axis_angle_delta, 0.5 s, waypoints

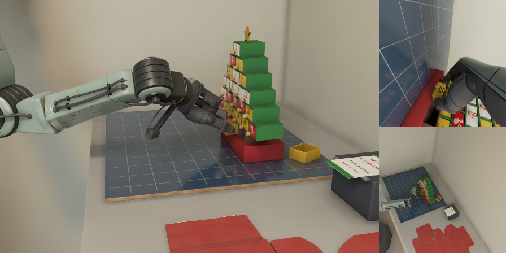R 662 -76 72, 84 -2 -54, 2 100 -1, 23, tips 20 27 149, 20 85 149, 8 54 76, -13 51 67. Base. Camera 375 -938 363, 22 93 -31, 97 -23 -1

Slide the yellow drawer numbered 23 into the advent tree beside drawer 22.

position: 0.6 0.1 0.1; rotation: 0.05 0.83 -0.55 1.9; gripper: 0.9; thumb: 0.0 0.3 -0.1; index: 0.0 -0.3 0.0; middle: 0.0 -0.1 0.0; ring: 0.0 0.0 0.0
base: 0.0 0.0 0.0
